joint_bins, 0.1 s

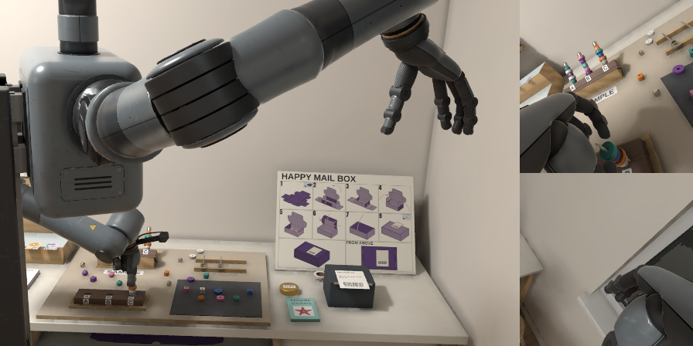R joints 7 106 18 101 -80 75 -162, 497 -346 607, 0 0 -100, 100 0 0, 96, tips 17 -13 122, 29 106 123, 6 107 125, -18 107 121. L joints -45 30 -32 120 -33 -83 123, 199 322 76, 1 -1 -100, -12 -99 0, 16, tips 17 -23 108, 26 -67 109, 6 -45 66, -13 -41 59. Torso joints 831. Base. Camera -92 -1062 782, 40 87 -28, 91 -40 5

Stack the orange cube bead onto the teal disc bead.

128 127 128 128 128 128 128 255 128 128 128 128 128 128 128 128 128 128 128 128 127 128 128 129 128 128 127 40 128 128 128 128 128 128 128 127 129 128 128 129 128 128 128 128
